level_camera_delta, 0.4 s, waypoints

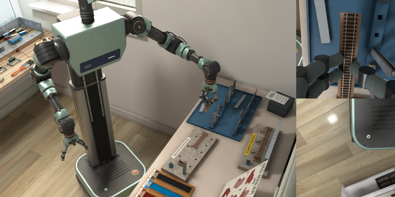R -488 1470 1295, 0 100 0, 81 0 58, 126, tips 0 -75 146, 12 74 147, -12 74 147. L 295 1250 1453, 0 100 0, 88 0 -48, 7, tips 0 13 146, 12 -11 147, -12 -11 147. Base. Camera 2139, -3 64 77, 100 4 0

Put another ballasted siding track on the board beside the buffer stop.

R502500501500501500500 L502501501500500500493t500486493i500512495m500512495 B509453500
